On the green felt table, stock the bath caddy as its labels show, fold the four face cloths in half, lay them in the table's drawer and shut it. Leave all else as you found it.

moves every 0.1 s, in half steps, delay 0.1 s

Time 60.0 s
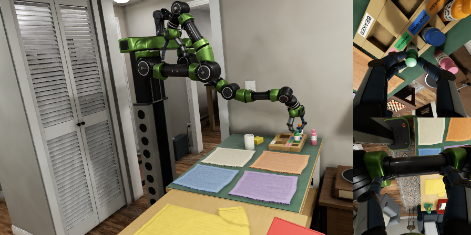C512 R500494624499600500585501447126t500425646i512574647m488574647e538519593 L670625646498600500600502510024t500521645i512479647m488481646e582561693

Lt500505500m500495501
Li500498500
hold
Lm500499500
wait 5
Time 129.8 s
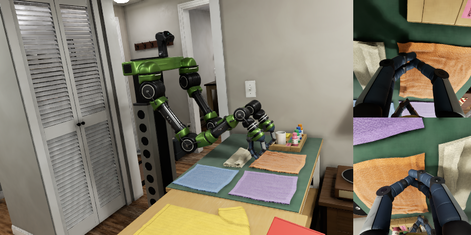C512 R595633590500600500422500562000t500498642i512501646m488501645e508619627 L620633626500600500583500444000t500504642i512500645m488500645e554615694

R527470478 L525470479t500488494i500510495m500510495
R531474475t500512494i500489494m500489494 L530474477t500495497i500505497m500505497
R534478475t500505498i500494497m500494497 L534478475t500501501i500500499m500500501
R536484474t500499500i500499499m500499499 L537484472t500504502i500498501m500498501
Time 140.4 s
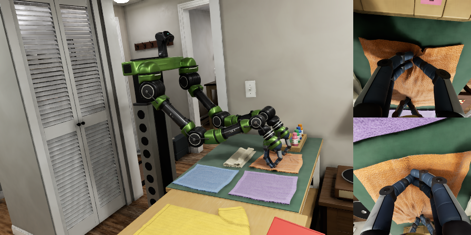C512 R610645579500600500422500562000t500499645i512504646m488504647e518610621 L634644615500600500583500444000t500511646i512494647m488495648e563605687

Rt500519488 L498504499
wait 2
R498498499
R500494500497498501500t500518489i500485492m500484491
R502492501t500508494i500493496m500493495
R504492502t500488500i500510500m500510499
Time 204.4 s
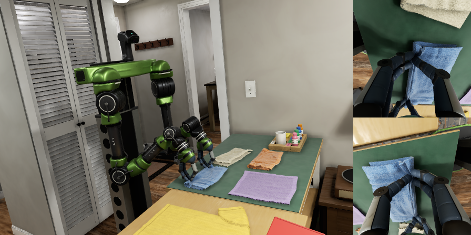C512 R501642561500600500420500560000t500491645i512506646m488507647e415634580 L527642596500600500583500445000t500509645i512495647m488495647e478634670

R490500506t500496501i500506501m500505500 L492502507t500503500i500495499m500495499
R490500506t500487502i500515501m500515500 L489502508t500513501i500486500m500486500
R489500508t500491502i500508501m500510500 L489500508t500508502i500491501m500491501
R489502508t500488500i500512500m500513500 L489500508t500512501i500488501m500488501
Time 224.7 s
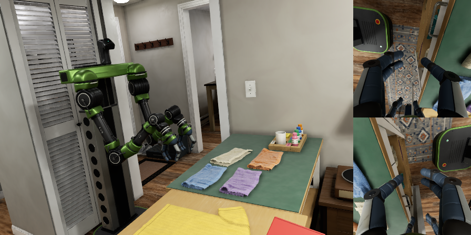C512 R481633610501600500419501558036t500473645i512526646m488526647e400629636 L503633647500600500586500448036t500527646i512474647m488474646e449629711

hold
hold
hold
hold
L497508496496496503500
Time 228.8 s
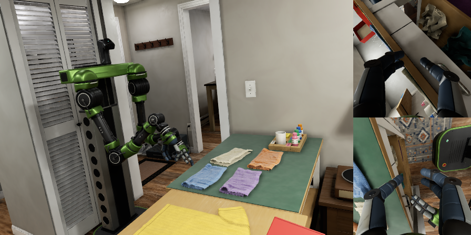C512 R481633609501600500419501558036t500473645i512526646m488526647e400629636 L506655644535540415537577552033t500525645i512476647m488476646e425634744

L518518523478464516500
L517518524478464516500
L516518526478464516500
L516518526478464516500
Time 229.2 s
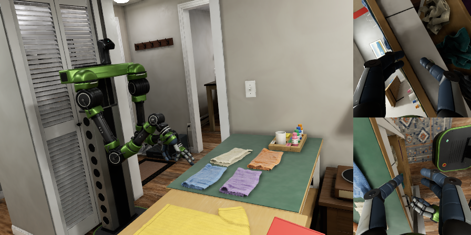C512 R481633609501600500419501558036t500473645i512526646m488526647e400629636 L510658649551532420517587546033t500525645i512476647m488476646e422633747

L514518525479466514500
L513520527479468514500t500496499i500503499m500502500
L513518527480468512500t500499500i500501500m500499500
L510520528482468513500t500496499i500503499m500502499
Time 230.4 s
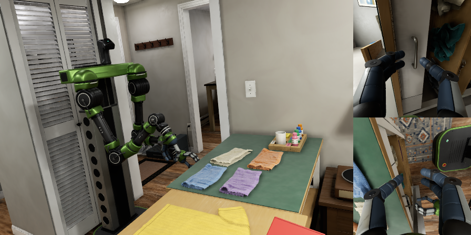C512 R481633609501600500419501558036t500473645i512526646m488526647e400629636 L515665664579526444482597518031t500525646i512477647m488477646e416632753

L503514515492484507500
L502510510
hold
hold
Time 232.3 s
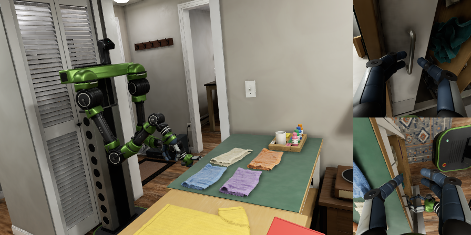C512 R481633609501600500419501558036t500473645i512526646m488526647e400629636 L528672658582526449478597514020t500518644i512482645m488480646e425634742

L522510484t500503502i500498501m500500501
hold
Lt500503501
hold
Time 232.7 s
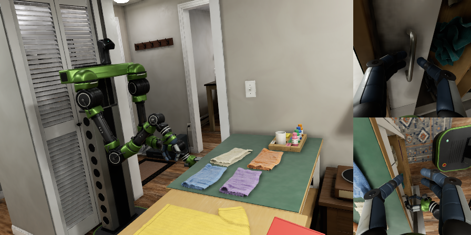C512 R481633609501600500419501558036t500473645i512526646m488526647e400629636 L531673656582526449478597514023t500520646i512480646m488480646e428634740

Lt500495500i500504500m500505500
hold
Lt500494500i500504500m500505500
Lt500494500i500504500m500505500
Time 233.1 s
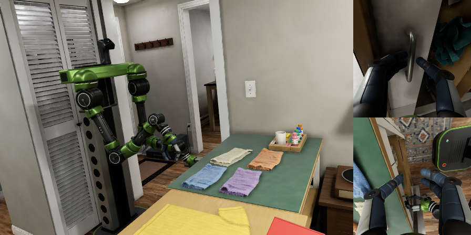C512 R481633609501600500419501558036t500473645i512526646m488526647e400629636 L531673656582526449478597514014t500515646i512484646m488485647e428634740

Lt500494500i500504500m500505500
Lt500494500i500504500m500505500
Lt500494500i500504500m500505500
Lt500495500i500504500m500505500
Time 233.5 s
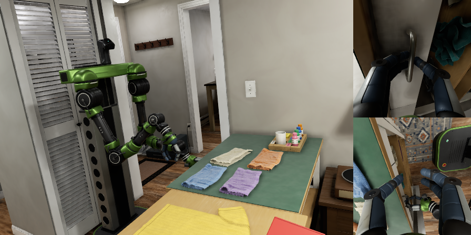C512 R481633609501600500419501558036t500473645i512526646m488526647e400629636 L531673656582526449478597514003t500508646i512488646m488490647e428634740

Li500505500m500505500
Li500505500m500505500
Li500505500
Lt500497498i500502499m500503499
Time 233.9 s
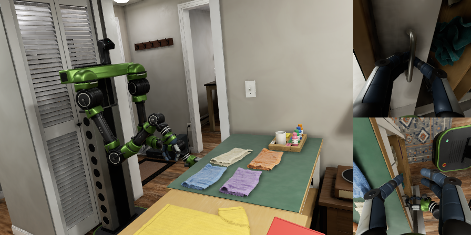C512 R481633609501600500419501558036t500473645i512526646m488526647e400629636 L531673656582526449478597514000t500506646i512493647m488495647e428634740

Lt500490495i500506497m500507496
Lt500483490i500511494m500513493
Li500511495m500513494
Lt500491496i500506498m500507497
Lt500497500i500500501m500502499
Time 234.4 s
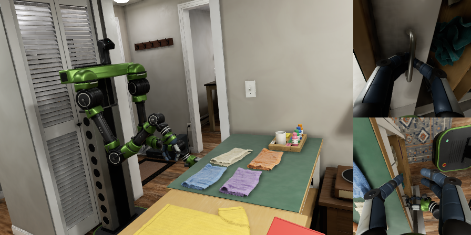C512 R481633609501600500419501558036t500473645i512526646m488526647e400629636 L531673656582526449478597514000t500502644i512495646m488496646e428634740

Lt500499501i500499501m500500499
L500504496t500501500i500499500m500501500
L501504494i500499500m500501500
hold
Lt500499499i500501499
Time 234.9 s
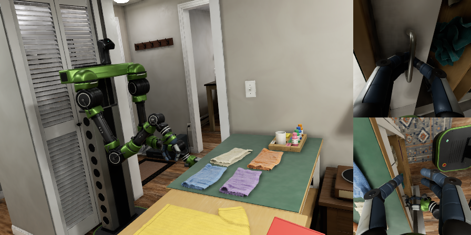C512 R481633609501600500419501558036t500473645i512526646m488526647e400629636 L531673655582526449478597514000t500504645i512494646m488495646e428634739

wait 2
L498502499i500501500
L496502500m500502499
L495502502
L492502503
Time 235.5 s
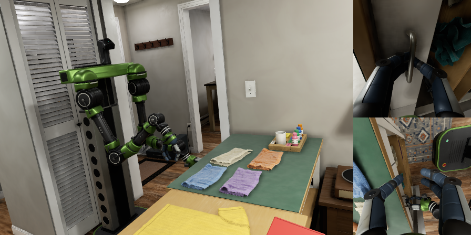C512 R481633609501600500419501558036t500473645i512526646m488526647e400629636 L531673656582526449478597514000t500504644i512494646m488495646e428634740

L491504504
L488504505499502502500t500497500
L485504508t500487494i500508496m500509496
L481504510t500477486i500517491m500519490
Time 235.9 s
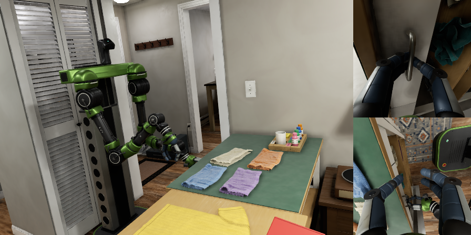C512 R481633609501600500419500558036t500473645i512526646m488526647e400629636 L530673656581526448478597513000t500503645i512494646m488495647e427634741

L476504515500500500500t500472481i500522487m500524486
L470502518t500474482
L464502522t500475483
L462502525
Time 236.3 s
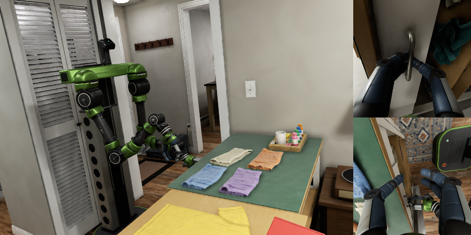C512 R481633609501600500419500558036t500473645i512526646m488526647e400629636 L527673658581526448478597513000t500501644i512495645m488496646e424634743

L459502526
L457502527
L454502528502500501500
L452502531503500504500
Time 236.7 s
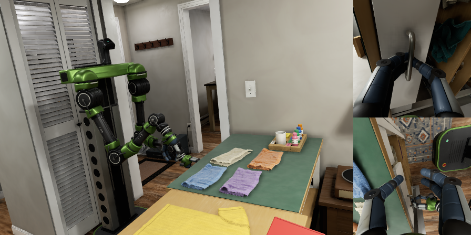C512 R481633609501600500419500558036t500473645i512526646m488526647e400629636 L522673661581526448478597513000t500501644i512495645m488496646e420633748

L452502531504500505500
L449502532505500507500
L450502530505500507500
L449502532504500509500
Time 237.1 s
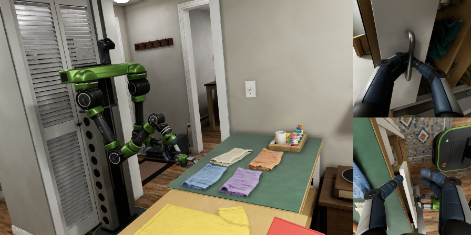C512 R481633609501600500419500558036t500473645i512526646m488526647e400629636 L515673666580530449475595516000t500501644i512495645m488496646e416632753

L449500532506500510500
L449500532506500510500
L450500530507500508500
L450502530507500508500
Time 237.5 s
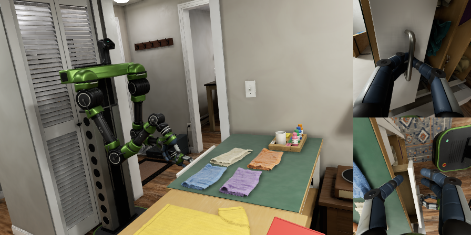C512 R481633609501600500419500558036t500473645i512526646m488526647e400629636 L509673670579535449470594518000t500501644i512495645m488496646e412630758

L452502531505500507500
L453500530505500507500
L457500527505500507500
L463500524505500507500
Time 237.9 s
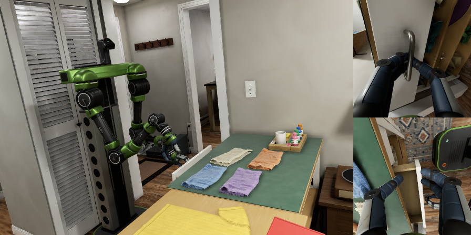C512 R481633609501600500419500558036t500473645i512526646m488526647e400629636 L502673674578539451467592521000t500501644i512495645m488496646e409628762

L469500520503500506500
L473500517
L479500514
hold
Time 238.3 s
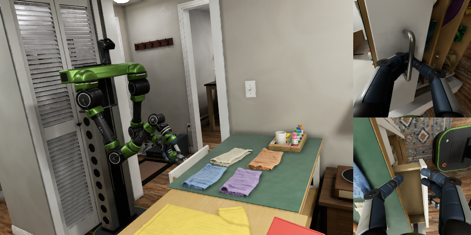C512 R481633609501600500419500558036t500473645i512526646m488526647e400629636 L498673676576543451464591522000t500501644i512495645m488496646e408627765

hold
L490502506502500501500
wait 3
L489500508
L486500510
L482498513502500501500
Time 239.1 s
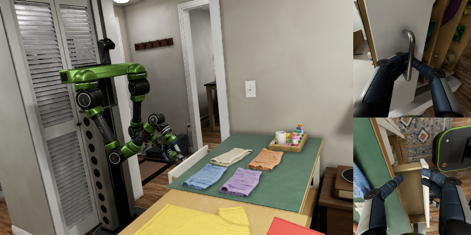C512 R481633609501600500419500558036t500473645i512526646m488526647e400629636 L498673677576543451464590523000t500501644i512495645m488496646e408627765

L481498515
L480498517504500502500
L480498517
L478498516503500504500
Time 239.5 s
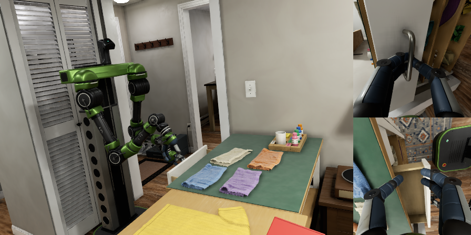C512 R481633609501600500419500558036t500473645i512526646m488526647e400629636 L496673678576544452463590524000t500501644i512495645m488497646e407626767

L478498516
L478498516
L479498514503500504500
L481498515
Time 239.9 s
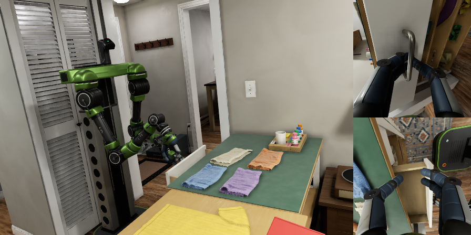C512 R481633609501600500419500558036t500473645i512526646m488526647e400629636 L493673680575546452462589525000t500501644i512495645m488497646e407625769

L481498515503500504500
L478498516
L478498516503500504500
L478498516
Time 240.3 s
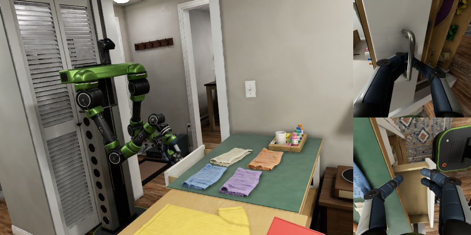C512 R481633609501600500419500558036t500473645i512526646m488526647e400629636 L491673681574547453460588525000t500501644i512495645m488497646e406625770

L480498517
L480498517503500504500
L478498516
L478498516
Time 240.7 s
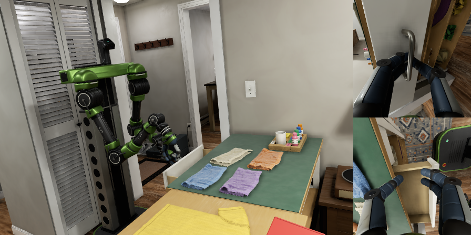C512 R481633609501600500419500558036t500473645i512526646m488526647e400629636 L489673682573549453459587526000t500501644i512495645m488497646e405624772

L478498516503500504500
L481498515
L481498515
L480498517503500504500
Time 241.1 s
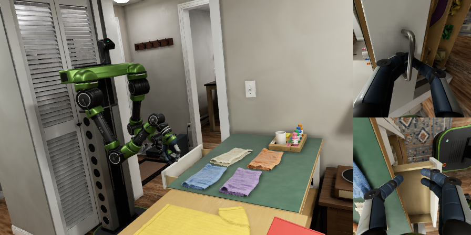C512 R481633609501600500419500558036t500473645i512526646m488526647e400629636 L487673683573550453457586527000t500501644i512495645m488497646e405623773

L478498516
L478498516
L478498516504500502500t500475483i500520489m500521488
L480498517503500504500
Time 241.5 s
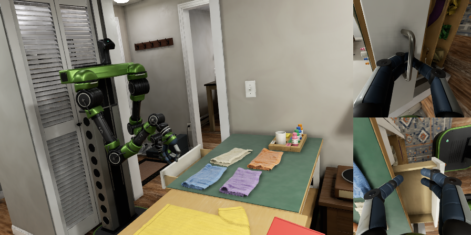C512 R481633609501600500419500558036t500473645i512526646m488526647e400629636 L485673685572552454456586528000t500501644i512495645m488497646e405622775

L480498517
L480498517503500504500
L478498516
L478498516
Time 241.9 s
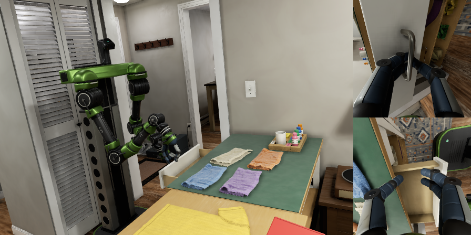C512 R481633609501600500419500558036t500473645i512526646m488526647e400629636 L483673686571554454455584529000t500500644i512495645m488497646e405621777

L478498516503500504500
L481498515
L481498515503500504500
L480498517
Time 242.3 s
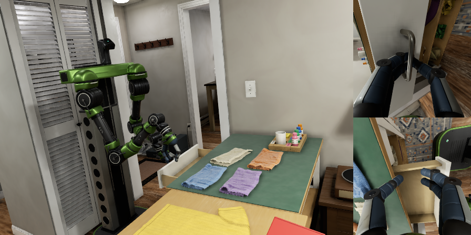C512 R481633609501600500419500558036t500473645i512526646m488526647e400629636 L481673687570555455454584530000t500500644i512495645m488497646e404620778

L478498516503500504500
L478498516
L478498516503500504500
L478498516
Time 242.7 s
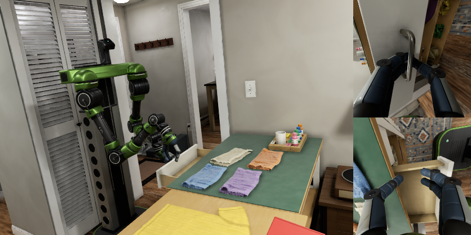C512 R481633609501600500419500558036t500473645i512526646m488526647e400629636 L479673689569556455452583530000t500500644i512495645m488497646e405619780

L478498516503500504500
L480498517
L480498517503500504500
L480498517
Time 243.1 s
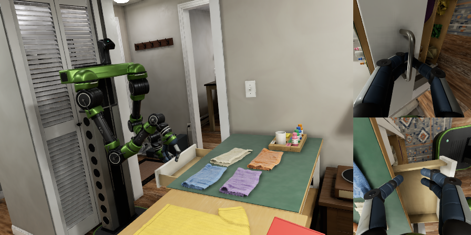C512 R481633609501600500419500558036t500473645i512526646m488526647e400629636 L477673690569558456451582531000t500500644i512495645m488497646e405618782

L478498516504498502500
L478498516504498502500
L478498516503500504500
L480498517503500504500
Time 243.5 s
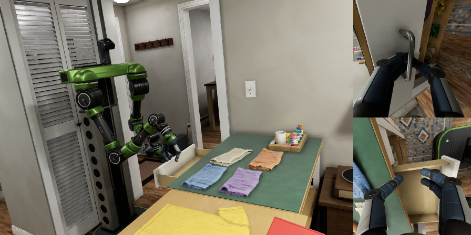C512 R481633609501600500419500558036t500473645i512526646m488526647e400629636 L475673692568559457450581532000t500500644i512495645m488497646e406617784

L480498517503500504500
L480498517
L480498517503500504500
L480498517
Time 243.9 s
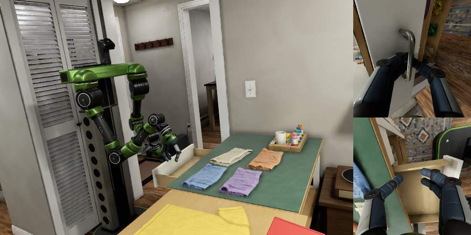C512 R481633609501600500419500558036t500473645i512526646m488526647e400629636 L473674693567561457449580532000t500500644i512495645m488497646e406616786

L478498516503500504500
L478498516
L480498517503500504500t500476483
L480498517
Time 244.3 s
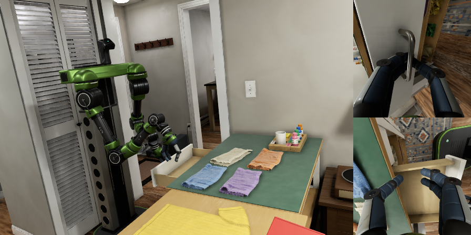C512 R481633609501600500419500558036t500473645i512526646m488526647e400629636 L470674694566562458448578533000t500500643i512495645m488496646e407615788

L480498517503500504500
L475498518
L499500497500500500500
Lm500523487
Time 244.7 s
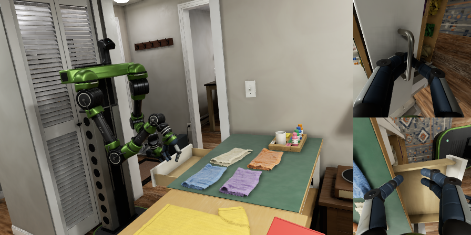C512 R481633609500600500419500558036t500473645i512526646m488526647e400629636 L470674694565563458446577534000t500499643i512494646m488495646e407616788

L499498497499500497500
hold
hold
hold
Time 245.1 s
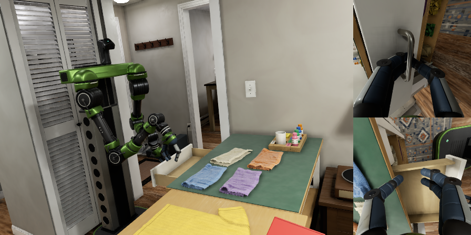C512 R481633610501600500419501558036t500473645i512526646m488526647e400629636 L470674694566563458447578533000t500499643i512495645m488496646e407616787

L499502497500500500500
hold
hold
hold
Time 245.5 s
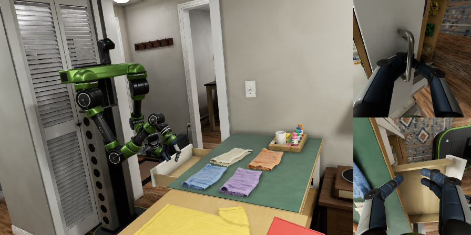C512 R481633610501600500419501558036t500473645i512526646m488526647e400629636 L470674694566563458447578533000t500498642i512496645m488497646e407616787

L499502497
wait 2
Lt500479484i500518489m500520488
hold
Lt500494495i500507497m500509496
Lt500508502i500496502m500497501
Lt500516502i500487502m500488501
Lt500520502i500483501m500483501
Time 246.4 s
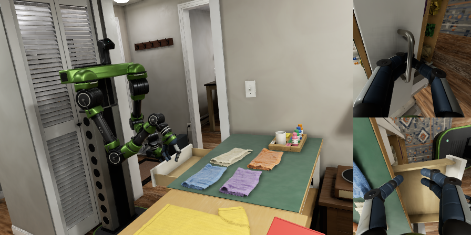C512 R481633609501600500419501558036t500473645i512526646m488526647e400629636 L470674694566563458447578533000t500502643i512495646m488496646e407616787

Li500488501
Lt500509501
Lt500503501
Lm500499500
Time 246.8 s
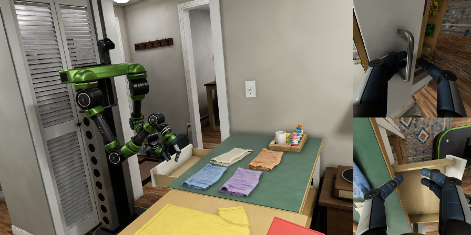C512 R481633609501600500419501558036t500473645i512526646m488526647e400629636 L470674694566562458447578533022t500520645i512481647m488481647e407616787

Lm500501500
Lt500499500
Li500501500
Lt500499500m500501500
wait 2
R503504495 L491490504
R504504493 L480480512
R503504490 L473472517
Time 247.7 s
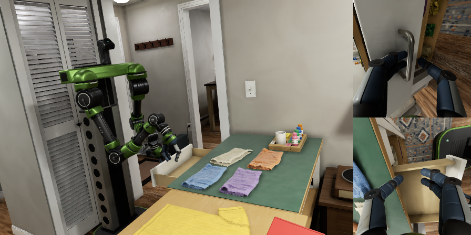C512 R481633609501600500419501558036t500473645i512526646m488526647e400629636 L469673695566562458447578533021t500520645i512482647m488482647e408615789

R504502488500502500500 L470472518
R505502487 L475470509501506498500
R506504485 L479470501502514496500
R507504483 L482468491501520494500
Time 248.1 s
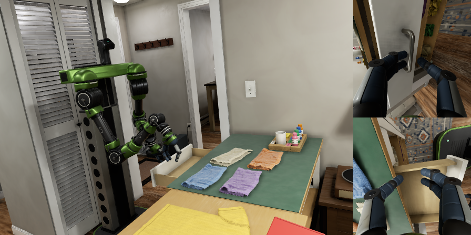C512 R481633607501600500419500559036t500473645i512526646m488526647e401629635 L464666697564562455450579536021t500520645i512482647m488482647e413611795

R507504483498502499500 L485464485501526494500
R507504483 L485464481502528492500
R507504483 L485462476502530492500i500499500m500499500
R507504481500502500500 L485460468503532490500
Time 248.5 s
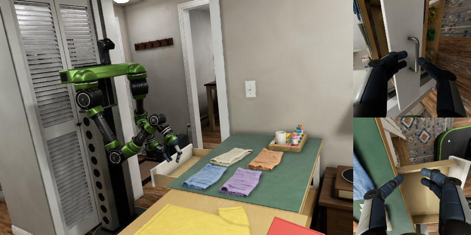C512 R482633605501600499420501560036t500473645i512526646m488526647e402629634 L461660694559560445460580544021t500520645i512482647m488481647e416610798

R507504481 L490458459503534490500
R507504479500502500500 L496458446503534490500
R507504479 L503458438503534490500t500501500
R508504477500502500500 L509460430503534490500
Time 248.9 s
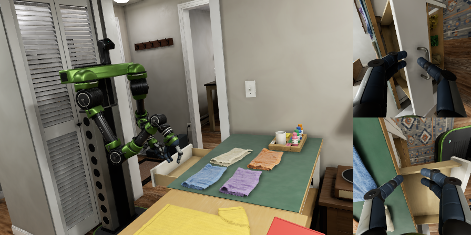C512 R483633602501600499420501561036t500473645i512526646m488526647e403628633 L460652685550557435474581552022t500520645i512481647m488481647e417613794

R509504478 L515460424504534488500
R509504478501504498500 L521464421504534488500
R509504478 L526466421506536488500t500501500i500499500m500499500
R510504476 L529472423506538488500
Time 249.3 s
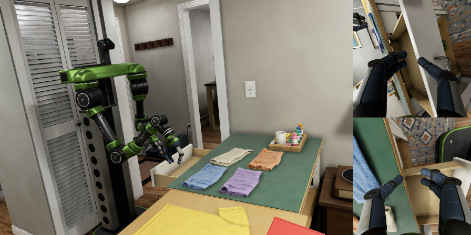C512 R485633599502600499422502562036t500473645i512526646m488526647e404627632 L464646672540556428491581558023t500521645i512481647m488481647e416622781

R510504476498502499500 L531476428507540486500
R510504476 L535480433506542485500
R510504476498502499500 L539482434507542483500i500499500m500499500
R508504475 L540486435508544484500
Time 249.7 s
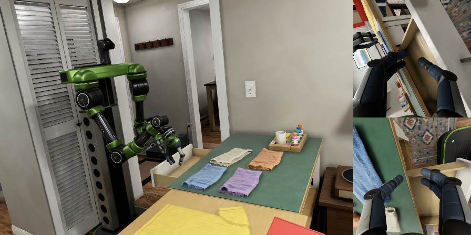C512 R486633595502600498422502563036t500473645i512526646m488526647e405627631 L468642663528556422509579560024t500521645i512480647m488480647e417629766

R509504473500504500500 L542488436509544482500t500501500
R509504473500504500500 L544488437509544482500
R511504474 L546488438509544482500i500499500m500499500
R510504476498502499500 L547490436510544480500
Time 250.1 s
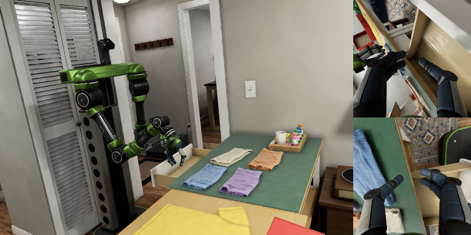C512 R488633591502600498423503564036t500473645i512526646m488526647e407626629 L476640651512558420535573558026t500522645i512479647m488479647e422633751

R510504476498502499500 L547490436512544481500t500501500
R509504473 L548490437513542480500
R509504473501504498500 L548488439513542480500i500499500m500499500
R509506473 L550486438513542480500
